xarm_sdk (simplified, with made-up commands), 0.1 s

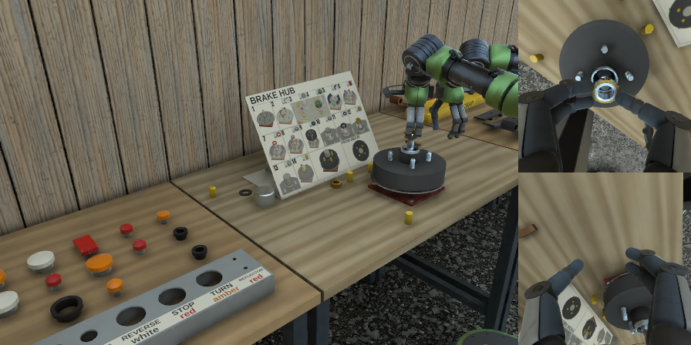R 381 -178 123, 0 0 -100, -80 60 0, 59, tips 0 -39 145, 12 38 146, -12 37 146. L 428 14 167, 1 -1 -100, 34 -94 1, 26, tips 0 22 129, 12 -22 131, -12 -21 131. Base. Camera 118 1201 618, 51 -75 -43, -84 -55 -5
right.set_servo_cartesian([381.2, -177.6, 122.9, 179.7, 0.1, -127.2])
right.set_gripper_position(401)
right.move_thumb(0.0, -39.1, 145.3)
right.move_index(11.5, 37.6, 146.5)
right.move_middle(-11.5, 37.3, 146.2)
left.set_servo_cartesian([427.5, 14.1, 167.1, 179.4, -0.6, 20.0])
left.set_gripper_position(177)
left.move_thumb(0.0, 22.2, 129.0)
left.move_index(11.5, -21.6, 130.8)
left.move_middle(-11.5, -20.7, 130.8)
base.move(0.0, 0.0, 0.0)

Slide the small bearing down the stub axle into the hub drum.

right.set_servo_cartesian([380.6, -177.2, 123.2, 179.8, 0.1, -127.2])
right.set_gripper_position(403)
right.move_thumb(0.0, -38.9, 145.2)
right.move_index(11.5, 37.9, 146.5)
right.move_middle(-11.5, 37.7, 146.2)
left.set_servo_cartesian([426.0, 15.0, 156.6, 178.5, -1.4, 20.1])
left.set_gripper_position(78)
left.move_thumb(0.0, 12.7, 124.4)
left.move_index(11.5, -14.6, 127.8)
left.move_middle(-11.5, -11.7, 125.9)
base.move(0.1, -0.1, 0.0)
